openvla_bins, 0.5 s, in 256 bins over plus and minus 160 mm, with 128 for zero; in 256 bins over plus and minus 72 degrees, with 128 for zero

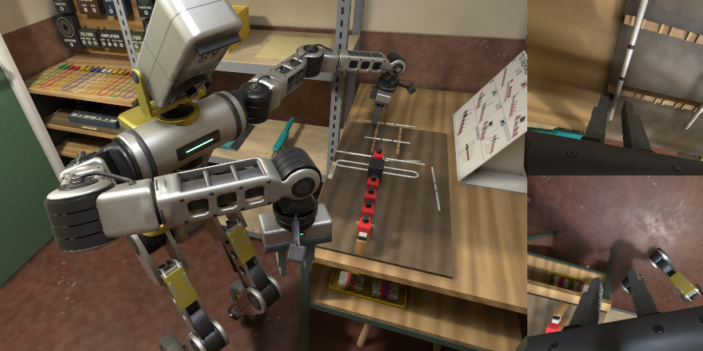R 56 161 660, 5 79 61, -98 15 -11, 35. L 407 -209 1345, -11 75 66, -34 59 -73, 18. Base. Camera 1547, -5 -79 -61

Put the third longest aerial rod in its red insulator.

128 128 128 128 128 128 80 127 133 133 128 128 128 43 128 128 128
